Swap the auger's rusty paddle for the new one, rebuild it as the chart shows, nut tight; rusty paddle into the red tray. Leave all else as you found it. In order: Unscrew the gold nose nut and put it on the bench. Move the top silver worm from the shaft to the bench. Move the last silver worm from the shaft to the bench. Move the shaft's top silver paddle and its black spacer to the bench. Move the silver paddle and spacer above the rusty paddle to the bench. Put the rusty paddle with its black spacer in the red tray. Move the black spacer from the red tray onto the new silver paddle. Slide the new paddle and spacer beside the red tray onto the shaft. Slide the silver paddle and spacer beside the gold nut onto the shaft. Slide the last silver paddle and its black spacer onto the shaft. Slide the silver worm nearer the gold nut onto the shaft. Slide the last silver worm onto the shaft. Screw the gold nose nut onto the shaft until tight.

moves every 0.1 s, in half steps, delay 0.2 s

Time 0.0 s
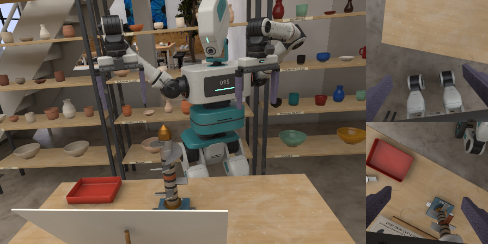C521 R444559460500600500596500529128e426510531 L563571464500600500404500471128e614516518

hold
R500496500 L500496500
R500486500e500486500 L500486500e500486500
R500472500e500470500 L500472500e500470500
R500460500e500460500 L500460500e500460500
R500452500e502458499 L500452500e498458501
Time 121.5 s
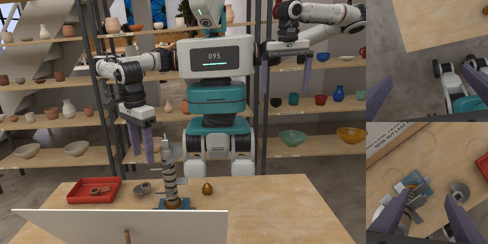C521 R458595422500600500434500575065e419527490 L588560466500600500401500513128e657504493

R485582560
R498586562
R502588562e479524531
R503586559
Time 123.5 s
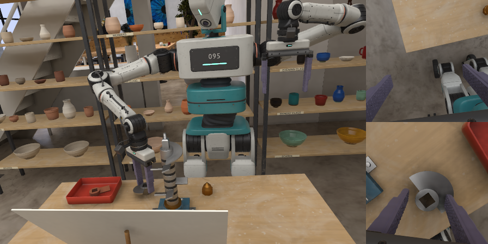C521 R453642450500600500433500574065e409544504 L588560466500600500401500513128e657504493

R500498500500500500464
hold
hold
hold
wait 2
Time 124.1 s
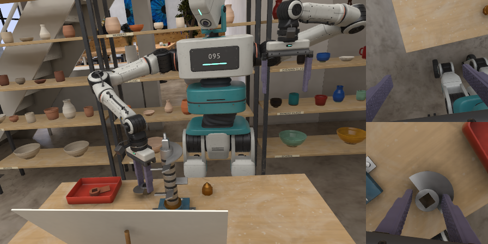C521 R453642450500600500433500574042e409545504 L588560466500600500401500513128e657504493

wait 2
R500484500
R502464499
R505436492
R510412489e496460498
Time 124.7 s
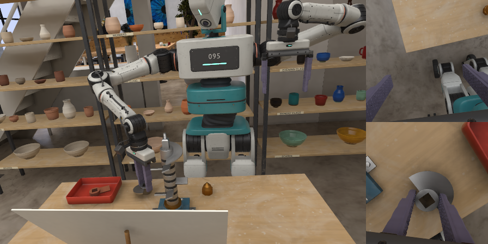C521 R452641451500600500433500574041e409544504 L588560466500600500401500513128e657504493

R518398480
R524396474
R531398470
R532398467
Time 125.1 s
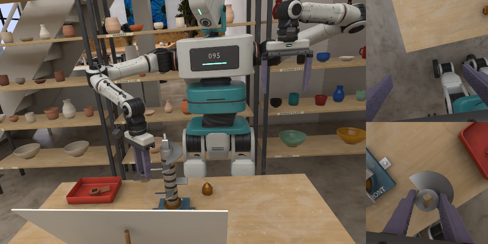C521 R455623448500600500433500574041e408537504 L588560466500600500401500513128e657503492

R532398467
R533398469e529456464
R534398468e532454464
R533398466e537456464
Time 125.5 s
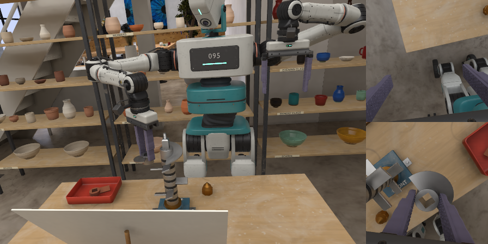C521 R462598440500600500433500574041e414527496 L588560466500600500401500513128e657503493

R533398466e537456468
R532402464e543454467
R536410462e551456465
R540426457e556464464
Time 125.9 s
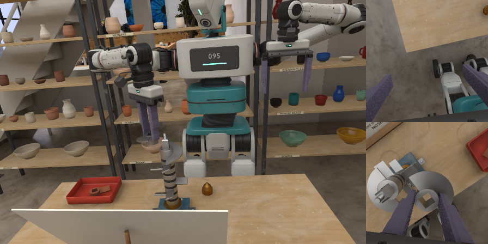C521 R470576433500600500433500574041e423517488 L588560466500600500401500513128e657503493

R541456456498502501500e556476464
R536484460e550488467
R524508474e530502480
R512520486e511508491
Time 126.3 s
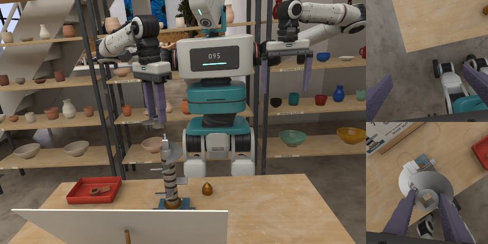C521 R477563425500600500433500575041e432512482 L588560466500600500401500513128e657503493

R504516495
hold
hold
hold
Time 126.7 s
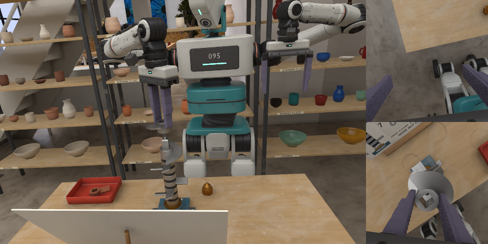C521 R481566421500600500434500575041e436513479 L588560466500600500401500513128e657503493

R500508500
R500520500
R501528502
R500528500
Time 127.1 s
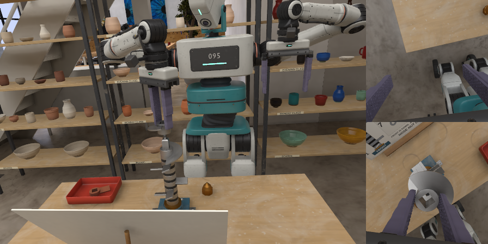C521 R481568421500600500434500575041e435514479 L588560466500600500401500513128e657503493

R500528500
R500528500
R500526500
R500526500
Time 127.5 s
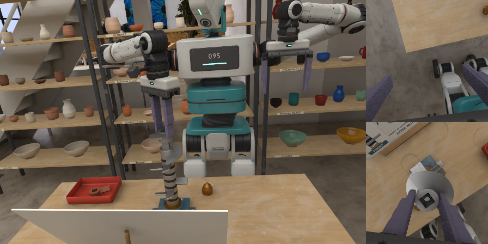C521 R481574421500600500434500575041e435517479 L588560466500600500401500513128e657503493

R500522500
R500514500
R500506500
hold
